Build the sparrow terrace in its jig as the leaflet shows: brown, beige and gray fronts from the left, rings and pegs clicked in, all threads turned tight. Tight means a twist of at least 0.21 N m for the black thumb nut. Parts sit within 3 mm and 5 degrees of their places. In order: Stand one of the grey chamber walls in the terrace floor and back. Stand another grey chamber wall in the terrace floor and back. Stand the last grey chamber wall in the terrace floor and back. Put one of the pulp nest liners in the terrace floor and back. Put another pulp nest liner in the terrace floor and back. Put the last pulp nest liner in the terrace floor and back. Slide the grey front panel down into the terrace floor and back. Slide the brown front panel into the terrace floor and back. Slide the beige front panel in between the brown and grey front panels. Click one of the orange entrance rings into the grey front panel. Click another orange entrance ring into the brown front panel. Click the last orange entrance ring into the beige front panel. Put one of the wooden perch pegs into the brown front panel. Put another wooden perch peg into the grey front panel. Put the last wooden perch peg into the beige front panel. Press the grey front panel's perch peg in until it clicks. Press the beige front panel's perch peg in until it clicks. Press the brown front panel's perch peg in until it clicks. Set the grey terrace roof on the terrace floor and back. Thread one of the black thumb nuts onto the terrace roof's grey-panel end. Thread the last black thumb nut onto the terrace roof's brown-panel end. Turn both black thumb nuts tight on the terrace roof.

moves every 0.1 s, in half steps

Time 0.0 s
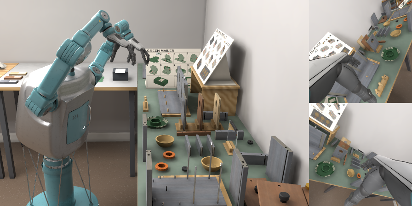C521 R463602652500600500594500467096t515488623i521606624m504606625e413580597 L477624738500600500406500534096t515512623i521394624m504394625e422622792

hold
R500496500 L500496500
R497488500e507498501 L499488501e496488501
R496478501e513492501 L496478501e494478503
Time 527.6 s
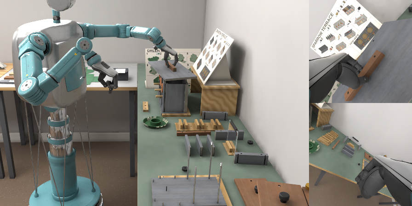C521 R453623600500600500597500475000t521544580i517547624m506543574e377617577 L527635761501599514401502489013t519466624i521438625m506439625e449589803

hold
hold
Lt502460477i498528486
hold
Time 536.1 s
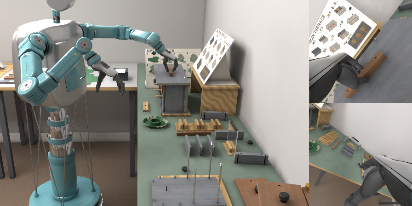C521 R453623600500600500597500475096t515488623i524601626m506606625e377617577 L527642761502598517400502499013t517467624i522439625m506439625e448592804

R533540482500508500500t500513502i500495500m500492500 L499498499t500486495i499509497m499505498
R548560475500514500500t500517501i500491499m500488500 Lt500501500i501500500m501500500
R557572469500516500500i500491499m500488500 Lt501501500i502499500m501499500
R564576468499516499500t500510499i500491499m500488500 Lt501501500i501498500m501498500
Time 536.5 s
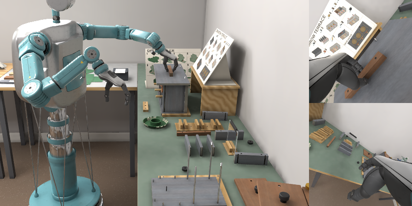C521 R460632596499600500595501468078t515503625i523593626m506597625e380621580 L527642761503598517400503499017t516469624i521437625m506437626e448592804

R565578466499516499500t500511500i500489500m500488500 L497496500t500501500i500498500m500498500
R565578466499518499500i500487500m500488500 L499474501t500505500i500495500m500495500
R567576468500518497500i500495500m500490500 L494448500t499511500i500490500m499490500
R567576468500518497500t500503500i500495500m500495500 L472436491497506503500t499509500i500492500m499492500
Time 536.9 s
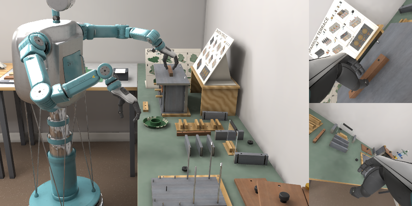C521 R476651588499600500589501455051t515515624i523580625m506581625e386626586 L526637761503598517400503499028t516474625i522431625m506432626e448590804

R565578466499518499500t500499500i500499500m500499500 L443438483492514503500t499505500i500496500m498496500
R565574466499516499500t500504500i500496500m500499500 L417456476487518504500e462478547
R562570469499516499500t500499500i501500500 L401470472486522506500
R551558475499514499500t500505500i500497500m500496500 L395480469486524506500
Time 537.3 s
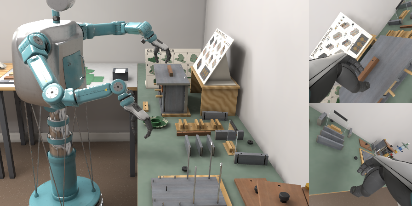C521 R489667581499600501583501445047t515516625i524577625m506579625e396628595 L511626756503600509401501511037t515479625i522427625m504427626e441586813

R537542483499510499500t500499500i501500500m500499500 L398480469486522506500
R518522490t499500500i500499500 L415486474489518506500
R507506496t500499500i500501500 L438490480490514504500
L466496489
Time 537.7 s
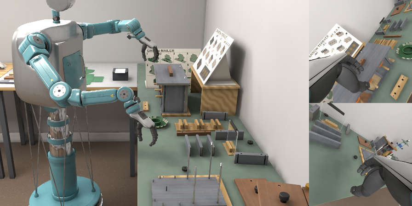C521 R494673579499600500581500441046t515517625i524577625m506577625e401627598 L493623750501600501403501525037t515479625i522427625m504428626e433585819

hold
hold
hold
hold
hold
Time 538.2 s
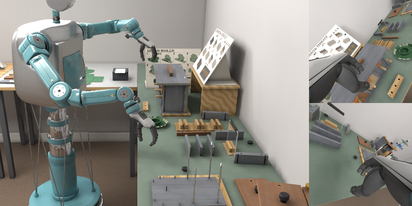C521 R494672579500600500581500441046t515517625i524577625m506578625e401627598 L492623750500600500403500525037t515479625i522427625m504428626e433585820

L501502501
hold
hold
hold
B503498502
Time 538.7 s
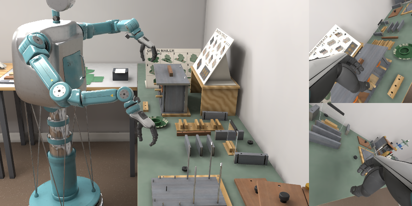C521 R494672579500600500581500441046t515517625i524577625m506578625e401627598 L492623750500600500403500525037t515479625i522427625m504428626e433585820

B510490507
L503500497 B519479513
B528469519
B535462524
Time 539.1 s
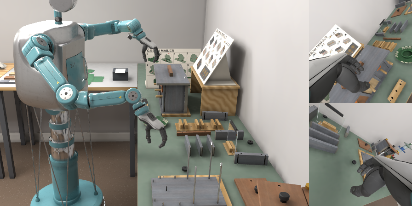C521 R506672573500600500584500445046t515517625i524577625m506578625e410627590 L496623744500600500402500521037t515479625i522427625m504428626e434585813

B539458527
B539458527
B537462525
B531468521
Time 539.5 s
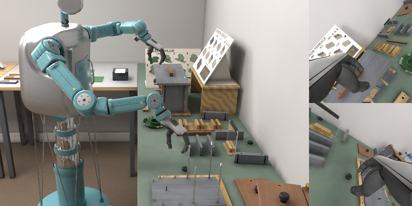C521 R529673563500600500588500452046t515517625i524577625m506578625e432627573 L505623732500600500401500513037t515479625i522427625m504428626e437585796

B523476516
B513486510
hold
hold
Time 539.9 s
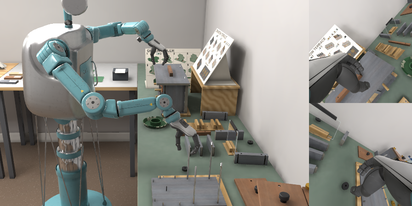C521 R536673561500600500589500454046t515517625i524577625m506578625e441627566 L508623730500600500401500510037t515479625i522427625m504428626e439585790

hold
hold
hold
hold
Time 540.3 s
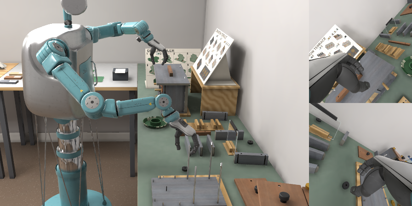C521 R535673562500600500589500454046t515517625i524577625m506578625e441627567 L508623730500600500401500510037t515479625i522427625m504428626e439585791

hold
hold
hold
R501512499
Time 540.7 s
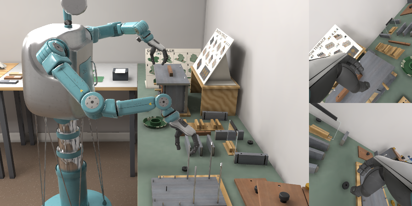C521 R535672562500600500589500454046t515517625i524577625m506578625e441627567 L508623730500600500401500510037t515479625i522427625m504428626e439585791

R501522499
R500526500
R500522500
hold
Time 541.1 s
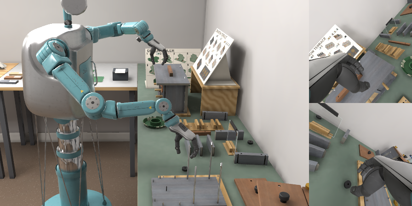C521 R535677561500600500589500454046t515517625i524577625m506578625e441628568 L508623730500600500401500510037t515479625i522427625m504428626e439585791

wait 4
R501500501
hold
hold
hold
R500524497
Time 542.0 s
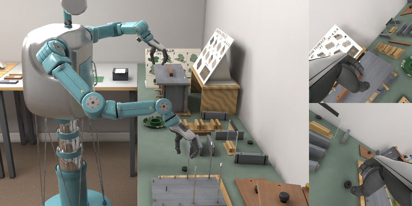C521 R536678561500600500589500454046t515517625i524577625m506578625e441628568 L508623730500600500401500510037t515479625i522427625m504428626e439585791

R501550493
R500566494
R500566497
R500556500
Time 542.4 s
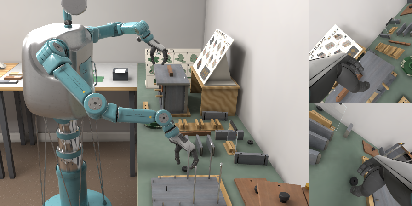C521 R536691561499600500589500454046t515517625i524577625m506578625e442630572 L508623730500600500401500510037t515479625i522427625m504428626e439585791

R500542500
R500522500
R500508500
hold
hold
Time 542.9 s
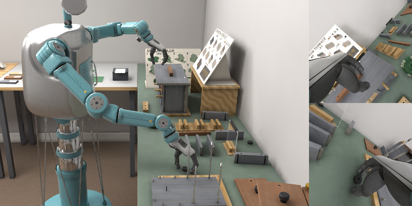C521 R536695561500600500589500454046t515517625i524577625m506578625e443630574 L508623730500600500401500510037t515479625i522427625m504428626e439585791

Rt500505500i500495500m500495500
hold
Rt500505500i500495500m500495500
Rt500505500i500495500m500495500
Rt500505500i500495500m500495500
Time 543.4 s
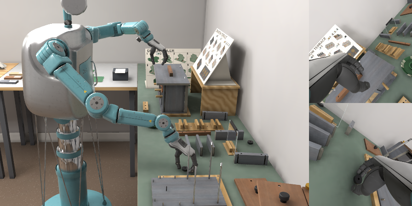C521 R536695561500600500589500454035t515521625i524571625m506572625e443630574 L508623730500600500401500510037t515479625i522427625m504428626e439585791

Ri500495500m500495500
Rt500505500i500495500m500495500
Rt500505500i500495500m500495500
Rt500506500i500495500m500495500
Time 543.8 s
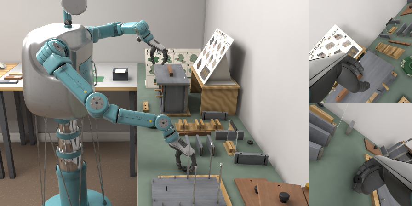C521 R536695561500600500589500454025t515526625i524565625m506565625e443630574 L508623730500600500401500510037t515479625i522427625m504428626e439585791

Rt500503500i500495500m500495500
Rt500507498i499498499m500498499
Rt501517495i499494498m500494497
Rt502527491i498490496m500490495
